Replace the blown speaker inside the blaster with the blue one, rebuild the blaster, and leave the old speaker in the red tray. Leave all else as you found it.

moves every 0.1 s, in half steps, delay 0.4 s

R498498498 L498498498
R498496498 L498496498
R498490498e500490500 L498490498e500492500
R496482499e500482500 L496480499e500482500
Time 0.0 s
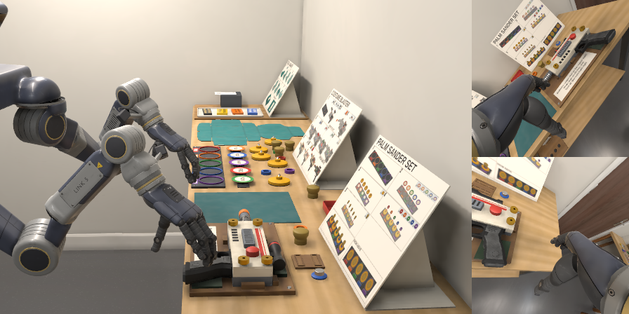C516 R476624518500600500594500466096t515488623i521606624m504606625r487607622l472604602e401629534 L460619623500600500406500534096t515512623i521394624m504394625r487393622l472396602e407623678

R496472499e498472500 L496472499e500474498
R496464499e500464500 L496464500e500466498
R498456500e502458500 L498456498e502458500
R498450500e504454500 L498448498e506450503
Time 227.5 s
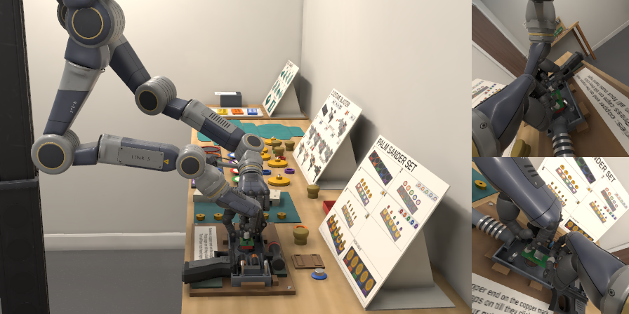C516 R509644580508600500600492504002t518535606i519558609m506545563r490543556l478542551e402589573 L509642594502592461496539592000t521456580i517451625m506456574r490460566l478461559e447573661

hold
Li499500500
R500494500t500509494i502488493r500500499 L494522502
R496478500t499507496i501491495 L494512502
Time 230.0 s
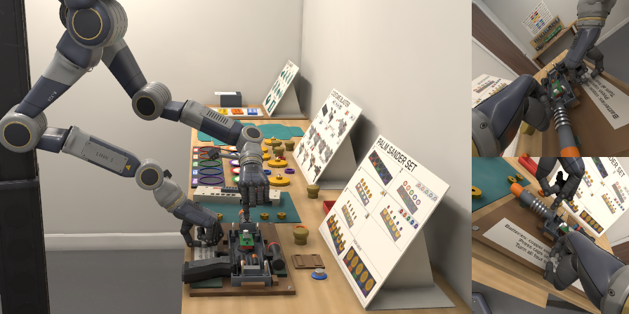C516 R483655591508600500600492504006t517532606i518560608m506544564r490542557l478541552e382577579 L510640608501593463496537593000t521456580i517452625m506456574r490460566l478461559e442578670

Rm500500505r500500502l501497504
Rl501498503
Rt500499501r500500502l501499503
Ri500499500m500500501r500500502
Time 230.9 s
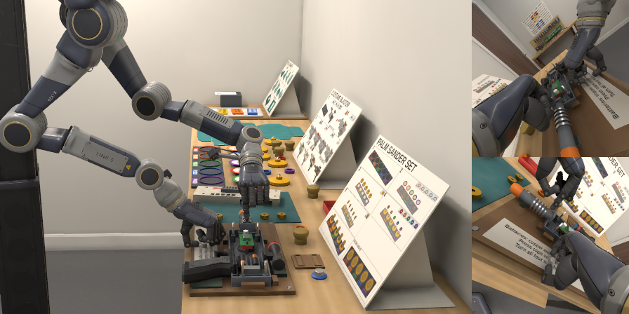C516 R483655591508600500600492504012t517527606i518565608m506543574r490541564l479539559e382577579 L509640608501593463496537593000t521456580i517452625m506456574r490460566l478461559e442578670

hold
R498492500
R498482500t500503500i500499500
R500472500t500503499i500498499
R504462500t501505498i501495498m500500497r500500497l500500498 L498498500
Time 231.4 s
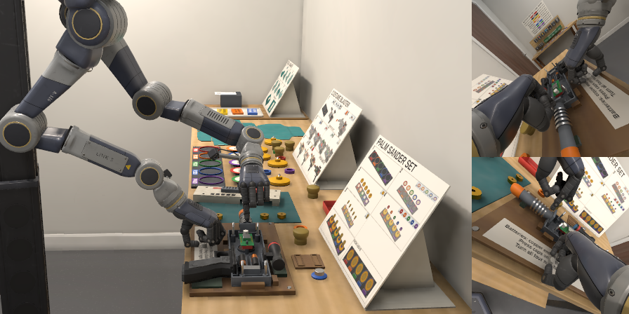C516 R483655591508600500600492504011t517528606i518565608m506543574r490541566l479539559e382577579 L510640608501593463496537593000t521456580i517452625m506456574r490460566l478461559e442577669

R516444502t500500499i500499500m500500501r499500500l500499500
R536430504t500502499i500498499m500500499r500500499l500500499
R566444508t500499501i500502501m500500502r500500502l500500501
R590468510t500500501i500501501
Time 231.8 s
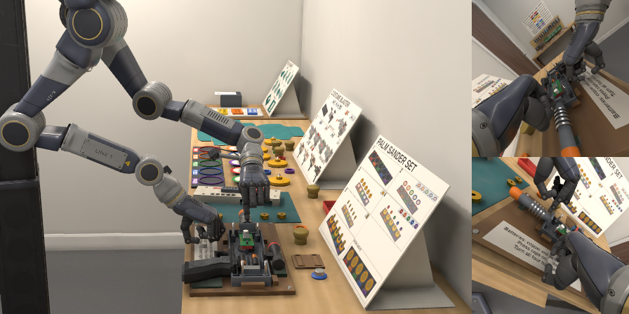C516 R483651591508600500600492504009t517530606i518563607m506543574r490541566l479539559e380576578 L510640608501593463496537593000t521456580i517452625m506456574r490460566l478461559e442577669

R590488508
R574500506
R546508504
R522512502
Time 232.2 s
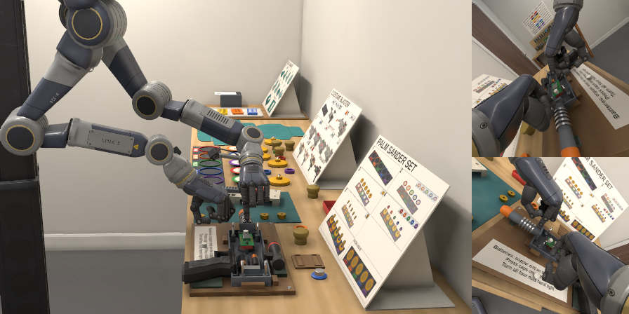C516 R497638592508600500600492504007t518531606i518563607m507543574r490540566l478539559e391583577 L510640608502593463496537593000t521456580i517452625m506456574r490460566l478461559e442577669

hold
hold
R498500500
hold
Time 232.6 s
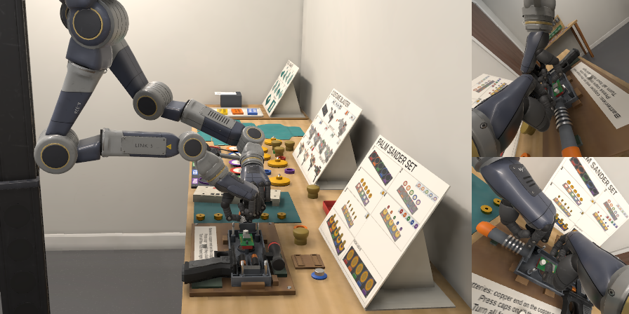C516 R509639593507600500600493504007t518531606i518563608m506543574r490540566l478539559e402589575 L510640608501593463496537593000t521456580i517452625m506456574r490460566l478461559e442578669

hold
hold
hold
hold
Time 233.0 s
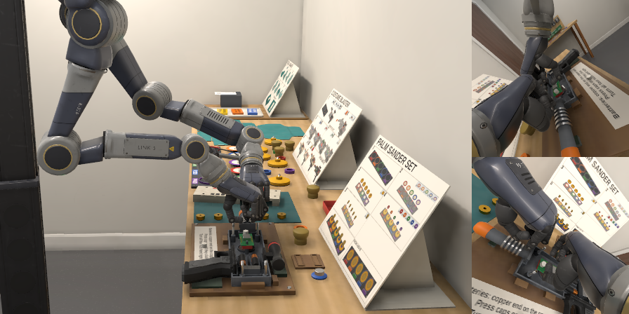C516 R509640593508600500600492504007t518531606i518563608m506543574r490540566l478539559e403589575 L510640608501593463496537593000t521456580i517452625m506456574r490460566l478461559e442577669

hold
hold
hold
R494498502
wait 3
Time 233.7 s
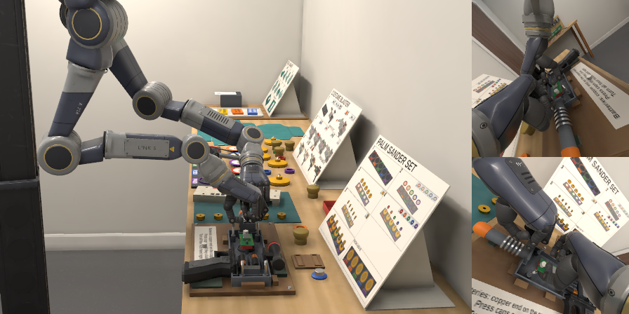C516 R509640593508600500600492504007t518531606i518563608m506543574r490540566l478539559e403589575 L510640608501593463496537593000t521456580i517452625m506456574r490460566l478461559e442577669

R496508502 L496506500
R496518500 L494514500
R496524500 L494514500
R496522500 L496512500
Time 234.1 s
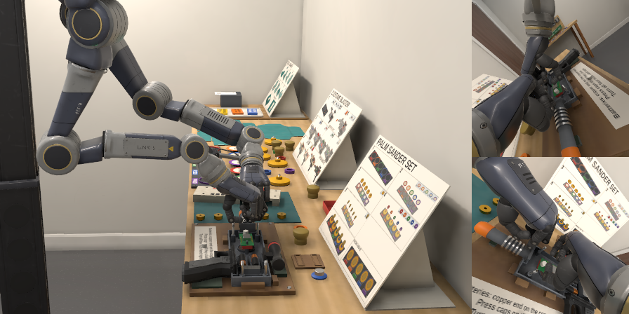C516 R509640593508600500600492504007t518531606i518563608m506543574r490540566l478539559e402589575 L510641608502593463496537593000t521456580i517452625m506456574r490460566l478461559e442577669

R496518500 L498512502
R498514500 L496518502
R500514500 L496524500
R502512500 L496528500
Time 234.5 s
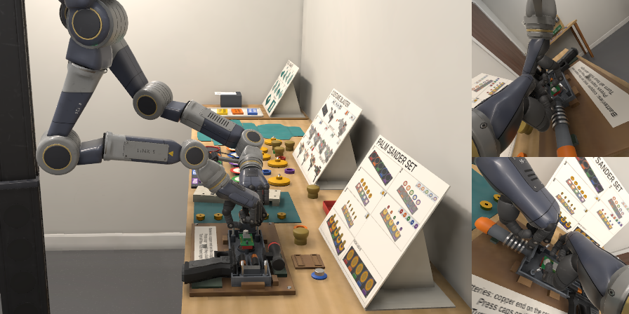C516 R508645594508600500600492504007t518531606i518563608m506543574r490540566l478539559e402589575 L509643608502593462496538593000t521456580i517452624m506456574r490460566l478461559e443577669

R502508498
R502504498
hold
Rt500504500
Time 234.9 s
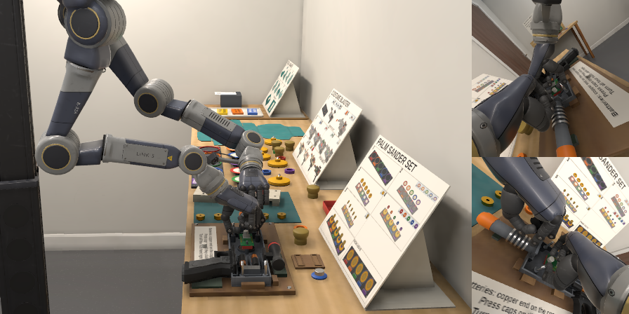C516 R508648594508600500600492504007t518531606i518563608m506543574r490540566l478539559e403589575 L510643608502592461496539592000t521456580i517452624m506456574r490460566l478461559e445575668

Rt500505500
hold
hold
Rt500501500
Rt500501500
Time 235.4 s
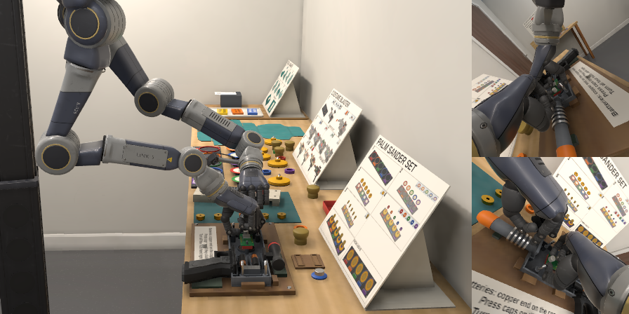C516 R508648594508600500600492504005t518534606i518563608m506543574r490540566l478539559e403589575 L510643608502592461497539592000t521456580i517452625m506456574r490460566l478461559e445575668

Rt500499499i500497499
Rt501508494i502488494m500500498r500500498l501500498
Rt502518487i504480487m500500497r500500497
Rt504524483i506475482m500500497l501500497
Rm500500497r500500497
Rt503523485m500500497r500500497l500500498
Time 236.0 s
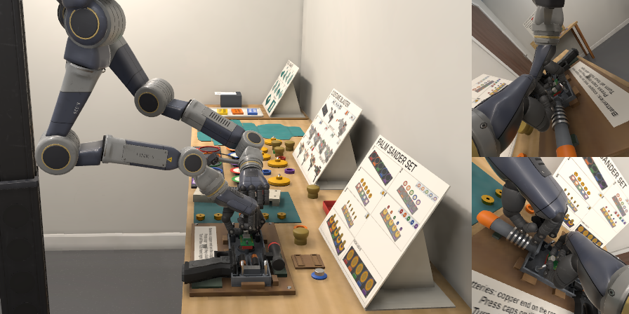C516 R508648594508600500600492504000t518537605i518562607m507543574r490540566l479539559e403589575 L510643608502592461497539592000t521456580i517452625m506456574r490460566l478461559e445575668

Rt503519488i505479486m500500497l500500498
R502494500t502515491i504482489m500500497r500500497l500501498
R502486498t502512492i504484490m500500497l501501498
R502480498t502515490i504481488m500500497r500500497l500501498
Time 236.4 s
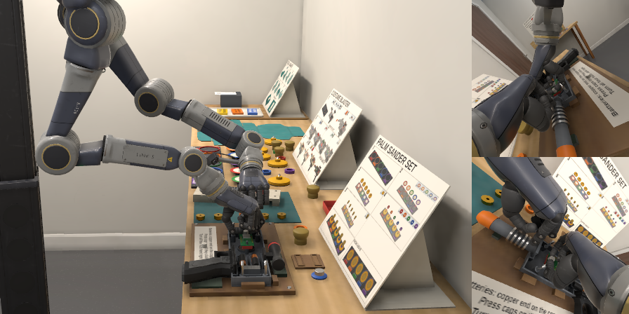C516 R508648594508600500600492504000t518538605i518561608m507543570r490540562l479539556e403589575 L510643608502592461497539592000t521456580i517452624m506456574r490460566l478461559e445575668

R502482498t501512492i503485491m500500497l500501498
Rt501510493i503488492m500500497r500501497l500500498
R504498500m500501498l500501498
hold
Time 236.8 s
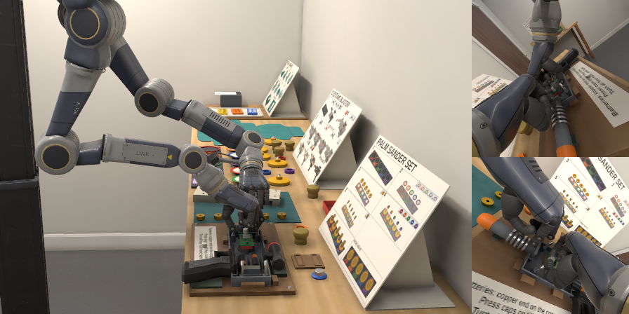C516 R507645594508600500600492504000t518538606i518560608m507543566r491540559l479540553e402589575 L510643608502592461497539592000t521456580i517452624m506456574r490460566l478461559e445575668

Rt501511494m500502499r499501499
hold
hold
hold
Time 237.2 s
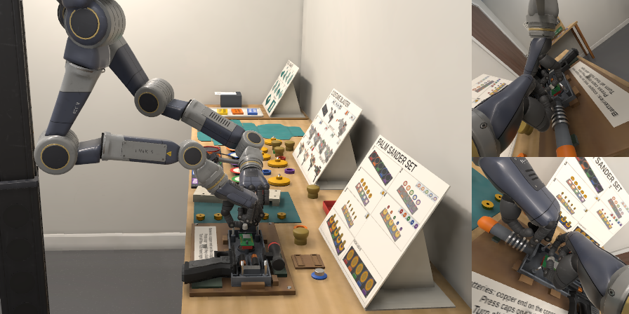C516 R507644594508600500600492504000t518537605i520559607m507544563r491541556l478541551e402589575 L510643608502592461497539592000t521456580i517452624m506456574r490460566l478461559e445575668

R504502498
R506504496 Li500499500
R508504496
Li500500499
Li499500500
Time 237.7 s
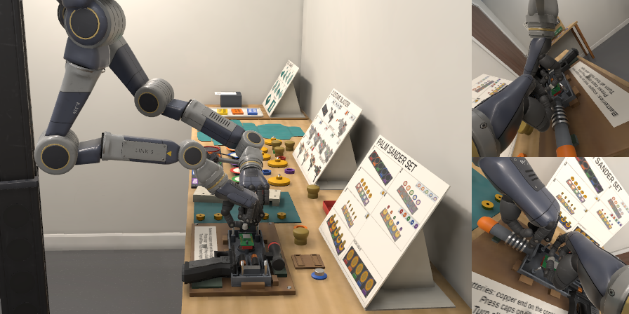C516 R508644594508600500600492504000t517537605i520559607m507545562r490542556l478542551e402589575 L510643608502592461497539592000t521456580i517452624m506456574r490460566l478461559e445575668

Li500501500
Li500501500
R500496500t503508496i500492495r500502500 L496530502i500503499
R498480502t502506497i499494496 Li501504498
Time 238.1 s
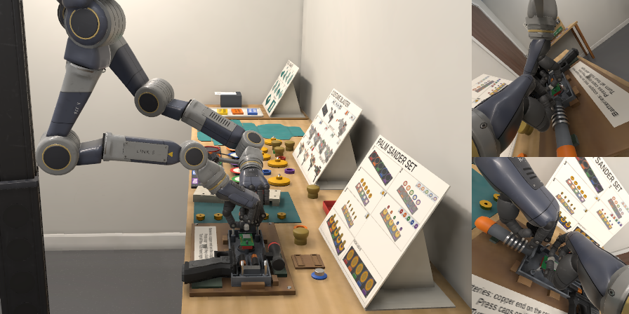C516 R508644593508600500600492504000t517537605i520559607m507545562r490542556l478542551e403589575 L510643608502592461497539592000t521456580i517452624m506456574r490460566l478461559e445575668

R482470508t502504498i499495497 Li501505498
R454468518t501503499i499496498 Li501505498
R428478528i500497499
R414498534 L494530504i500505498
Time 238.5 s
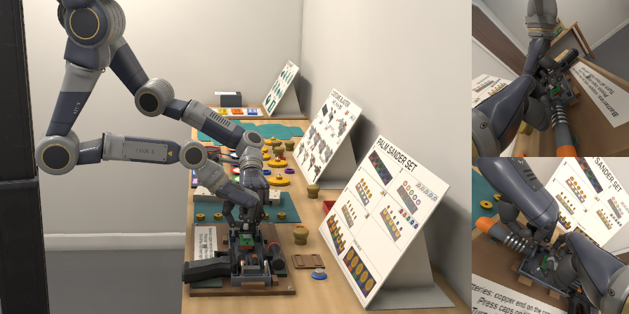C516 R508642594508600500600492504001t518537605i519560607m507545562r490543556l478542551e402589575 L510643608502592461497539592000t521456580i517453624m506456574r490460566l478461559e445575668

R416524532t501505498i501496498 Li501506498
R434554526i501495498e448462514 Li501507497
R458570518t500504498e476480506
R480568510e498496504 Li501505497
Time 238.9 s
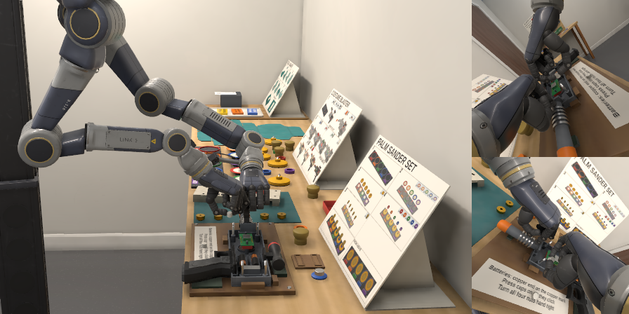C516 R490638600508600500600492504001t519537605i518560608m507545562r490543556l478542551e388582576 L510643608502592461496539592000t521456580i517453624m506456574r490460566l478461559e445575668

R494554502e506504504 Li501506497
R502538500e508508500 Li501507497
R504522500e508506496
Re504504496 Li501507497
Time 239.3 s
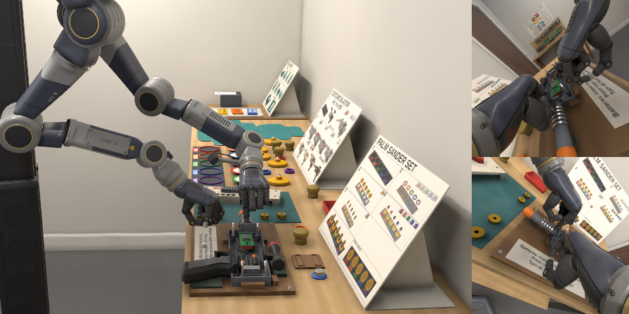C516 R482650603508600500600492504001t519537605i518560608m507545562r490543556l478542551e382577579 L510643608502592461497539592000t521456580i518454624m506456574r490460566l478461559e445574667

Rt500502499i500498499 Li502509496
Rt500501500i500499500 Li502510496
Rt500499500i500501500
Rt500497501i500503500
